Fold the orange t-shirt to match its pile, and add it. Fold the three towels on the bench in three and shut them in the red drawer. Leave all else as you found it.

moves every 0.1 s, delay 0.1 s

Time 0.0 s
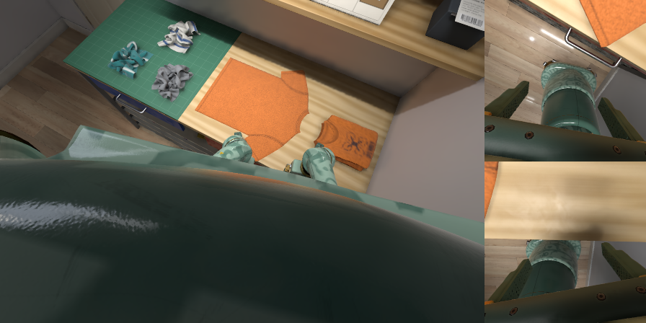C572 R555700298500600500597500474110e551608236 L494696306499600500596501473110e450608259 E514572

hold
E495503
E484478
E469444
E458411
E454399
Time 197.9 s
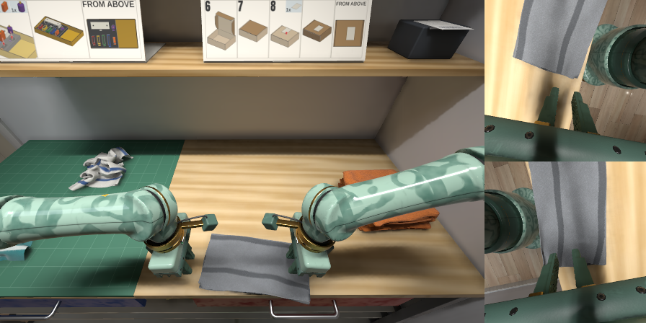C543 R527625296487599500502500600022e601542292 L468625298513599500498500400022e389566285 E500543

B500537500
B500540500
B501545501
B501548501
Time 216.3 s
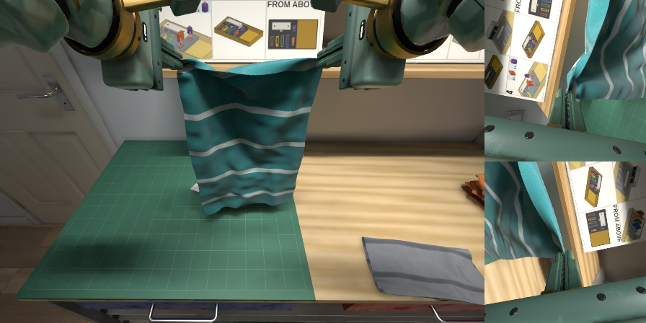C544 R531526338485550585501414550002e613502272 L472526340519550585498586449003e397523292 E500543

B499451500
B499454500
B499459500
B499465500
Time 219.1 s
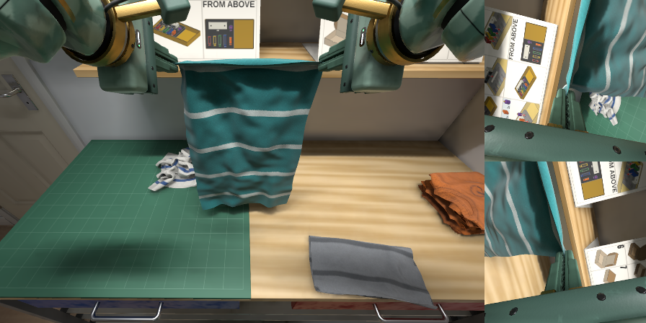C544 R533527340484549586501413550002e611504272 L470527341520549585499587450003e391526291 E500543

hold
hold
hold
hold
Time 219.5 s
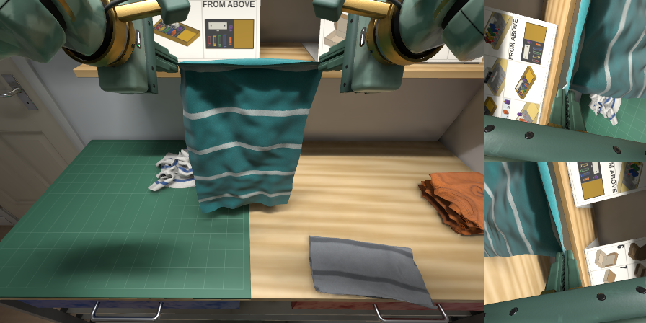C544 R533527340484549586501413550002e611504272 L470527341520549585499587450003e391526291 E500543

hold
hold
hold
hold
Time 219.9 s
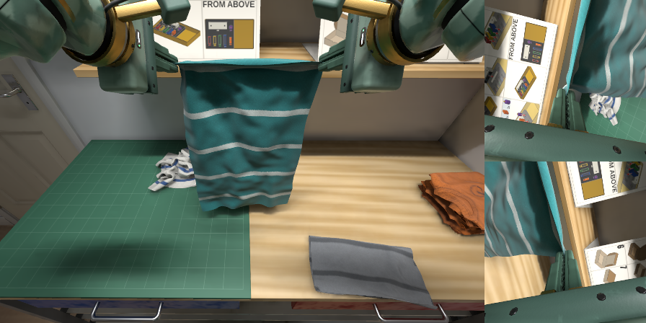C544 R533527340484549586501413550002e611504272 L470527341520549585499587450003e391526291 E500543

hold
hold
hold
hold
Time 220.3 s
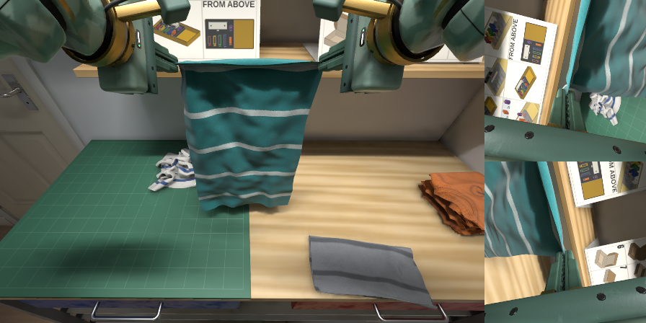C544 R533527340484549586501413550002e611504272 L470527341520549585499587450003e391526291 E500543

hold
hold
hold
hold
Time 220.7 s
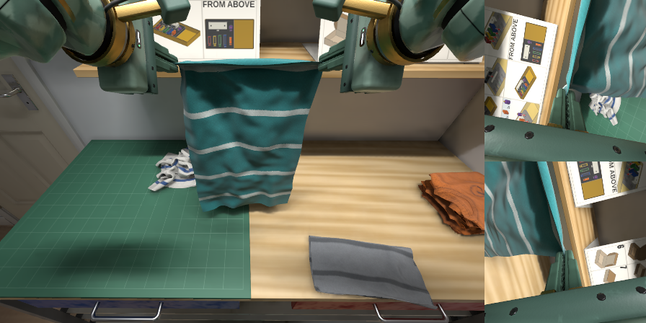C544 R533527340484549586501413550002e611504272 L470527341520549585499587450003e391526291 E500543

hold
hold
hold
hold
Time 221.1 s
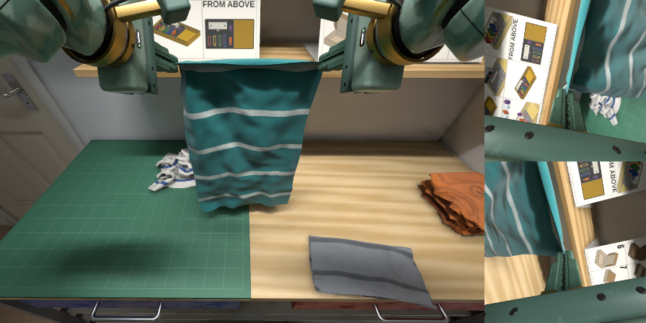C544 R533527340484549586501413550002e611504272 L470527341520549585499587450003e391526291 E500543

hold
R503500509 L502500509
R504501521 L504502520
R504503534 L504504534
R502504543 L502505543500500500500
